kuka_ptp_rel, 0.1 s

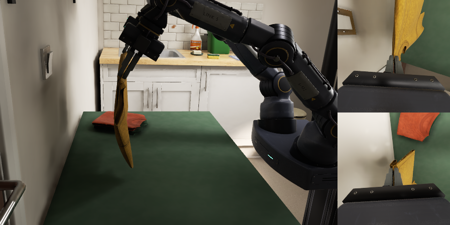R joints -9 46 16 33 -39 78 -76, 703 -183 376, 50 -2 -87, -87 3 -50, 3. L joints -7 49 14 24 -34 81 -86, 717 209 373, 49 -2 -87, -87 4 -50, 3. Torso joints 451. Base. Camera 726 1060 551, -15 -94 -32, -99 14 4

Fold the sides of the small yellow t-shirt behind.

R: PTP_REL {A1 -0.32, A2 0.48, A3 -0.02, A4 -1.52, A5 -0.06, A6 0.62, A7 -0.47}
R: GRIP(0.0)
L: PTP_REL {A1 -0.25, A2 0.26, A3 -0.03, A4 -1.04, A5 -0.09, A6 0.24, A7 -0.36}
L: GRIP(0.0)
